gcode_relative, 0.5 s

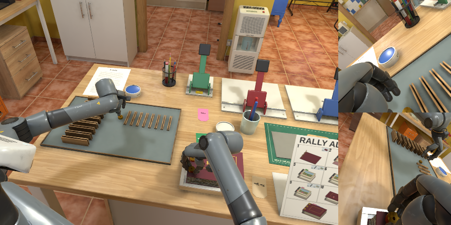R 568 -125 93, -1 -1 -100, 13 99 -1, 16, tips 17 31 123, 25 63 125, 6 63 124, -13 40 61. L 717 329 69, 0 2 -100, -91 -41 -1, 37, tips 17 -20 124, 26 -73 125, 6 -73 125, -13 -40 67. Base. Camera 12 -329 870, 66 37 -65, 50 -86 3

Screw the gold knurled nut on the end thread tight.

T1 G91 G1 X0.7 Y2.7 Z-0.3 A-0.5 B-0.6 C-57.2 S1.0
T1 M100 (ring) -0.1 1.0 -3.0
T2 G91 G1 X0.0 Y0.0 Z0.0 A0.0 B0.0 C0.0 S36.9
